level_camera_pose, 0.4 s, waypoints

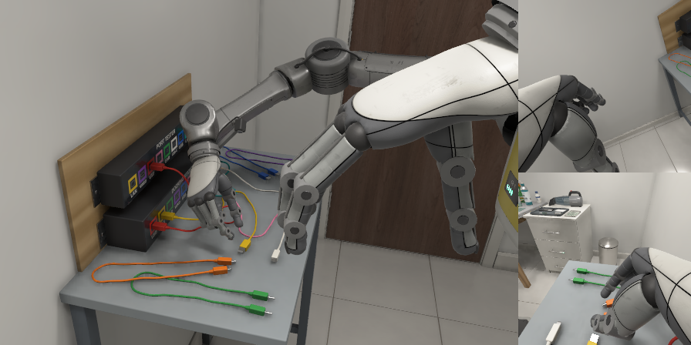R -33 507 749, 52 83 -20, -35 0 -93, 16, tips 15 28 134, 16 73 135, 7 47 80, -11 44 72. L 98 189 286, 0 100 0, 100 0 -8, 104, tips 9 10 133, 25 -112 135, 6 -113 135, -11 -113 131. Base. Camera 585, 2 46 89, 100 -4 0
R492627437552583480465500407016t500500500i500500500m500500500r500500500 L524547321500600500600500492104t500500500i500500500m500500500r500500500 B500500500

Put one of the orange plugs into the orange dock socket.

R483635438549582471449499414016t499500500i499501500
